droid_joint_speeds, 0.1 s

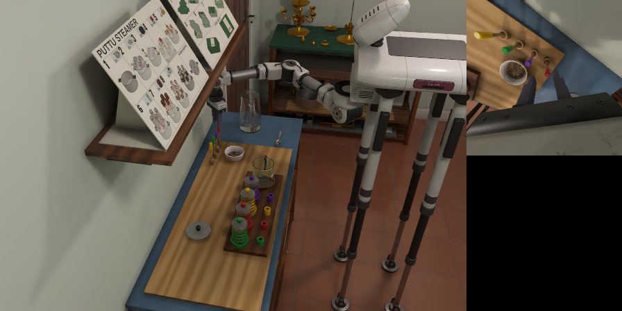R joints 46 98 -92 76 99 -89 -15, 841 -83 951, -1 2 -100, 70 -71 -1, 34. Torso joints 646. Base. Camera 353 1681 2113, 18 -78 -60, -98 -21 -2

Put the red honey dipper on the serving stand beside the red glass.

[0.10, -0.11, -0.05, 0.06, -0.09, 0.08, -0.05, 0.69, -0.001, 0.000, 0.000, 0.00]
